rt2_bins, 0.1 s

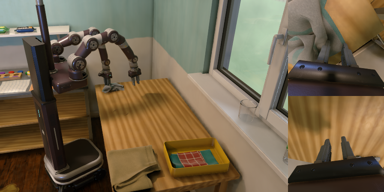R 540 -210 134, 13 0 -99, -99 9 -13, 30. L 452 111 15, 0 -2 -100, -15 99 -2, 33. Base. Camera -583 -1749 1074, 54 69 -49, 79 -61 1

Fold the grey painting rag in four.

0 128 128 128 128 128 128 173 128 128 127 128 128 128 166 128 128 128
